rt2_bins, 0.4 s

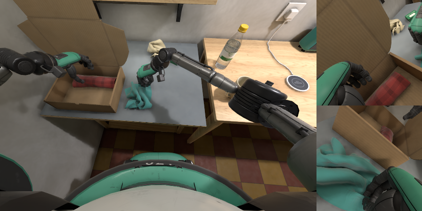R 524 67 14, 0 0 -100, 11 99 0, 0, tips 17 42 120, 20 55 124, 5 44 122, -13 49 121, -27 51 109. L 492 318 136, 13 -5 -99, -93 34 -14, 58, tips 15 -10 124, 21 -83 125, 4 -84 125, -12 -84 121, -28 -86 109. Base. Head 0 55. Camera 128 0 543, 46 0 -89, 0 -100 0

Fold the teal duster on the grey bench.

0 128 128 127 128 128 128 254 128 130 128 128 126 128 128 127 129 128 127 128 128 127 128 128 128 128 128 128 128 100 128 128 128 128 128 128 128 128 128 128 128 128 128 128 128 128 128 128 128 128
